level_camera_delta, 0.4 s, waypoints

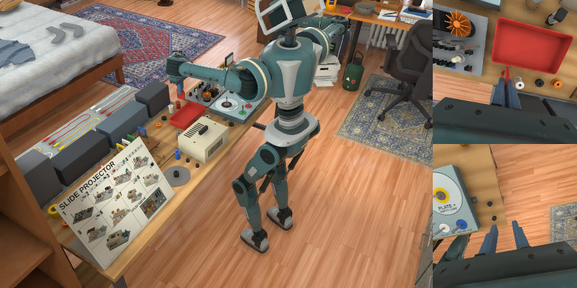R 395 1049 2009, 0 100 0, 52 0 85, 31. L -202 1086 1649, 0 100 0, -52 0 -85, 5. Base. Camera 1201, -1 67 75, 100 1 0

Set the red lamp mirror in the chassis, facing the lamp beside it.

R500500500500500500500 L554512575500500500495 B500500500
